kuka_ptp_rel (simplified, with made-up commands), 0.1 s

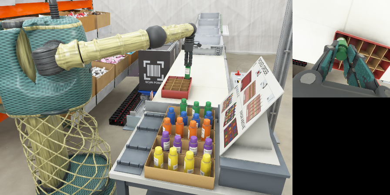R joints 99 -12 80 52 -76 -86 78, 818 330 175, 0 0 -100, -27 -96 0, 23. Torso joints 568. Base. Camera 522 -1269 631, -1 91 -41, 100 0 -2

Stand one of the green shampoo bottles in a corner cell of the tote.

PTP_REL {A1 -1.20, A2 0.19, A3 0.40, A4 0.32, A5 -1.35, A6 0.29, A7 0.30}
GRIP(0.0)
